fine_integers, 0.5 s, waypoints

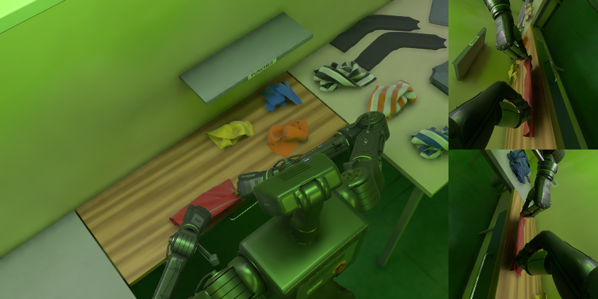R 356 -79 874, 45 0 -89, 30 94 15, 0, tips 15 42 125, 23 50 126, 6 46 125, -11 43 56, -22 42 51. L 375 104 871, 46 0 -89, -30 94 -16, 0, tips 15 -37 125, 24 -49 125, 7 -49 126, -10 -43 56, -22 -42 51. Base. Camera -325 439 2433, 46 -31 -83, -62 -79 -5
35631,-7877,87433,4645,26387,1122,0,1523,4188,12495,2315,5026,12566,649,4560,12475,-1054,4262,5582,-2197,4186,5092,37508,10354,87055,-4636,26239,-1163,0,1499,-3741,12540,2361,-4877,12520,721,-4865,12638,-1009,-4256,5582,-2189,-4169,5066,0,0,0

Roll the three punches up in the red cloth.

34474,-7730,85233,3881,23336,1623,0,1757,6611,11449,1973,3776,12024,470,3666,11935,-1061,4252,5624,-2115,4090,5154,36509,10377,84855,-3924,23227,-1621,0,1681,-5619,11859,2202,-4146,12211,530,-3914,12145,-1025,-4279,5559,-2150,-4169,5060,-78,-64,7
